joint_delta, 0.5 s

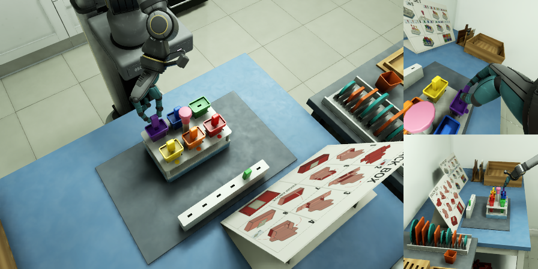R joints 13 2 9 126 -62 41 139, 466 -128 185, 45 0 -89, 2 -100 1, 8, tips 13 24 104, 13 52 105, 6 38 53. Torso joints 546. Base. Camera 858 -258 785, -40 29 -87, 56 83 2

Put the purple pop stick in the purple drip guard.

R497528498515450484561492t500502500i500498500m500500500
